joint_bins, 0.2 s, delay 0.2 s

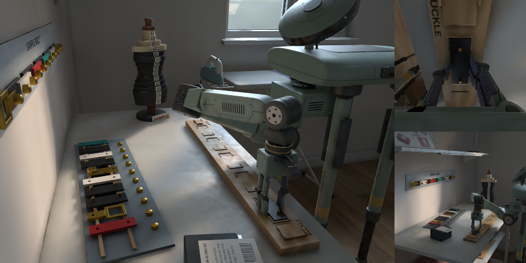R joints 7 111 -69 119 -61 97 27, 423 320 41, 0 0 -100, 100 0 0, 39. Torso joints 447. Base. Camera 809 947 514, -26 -89 -37, -96 27 2

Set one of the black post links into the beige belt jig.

128 128 129 128 128 128 129 115 128 128 128 128
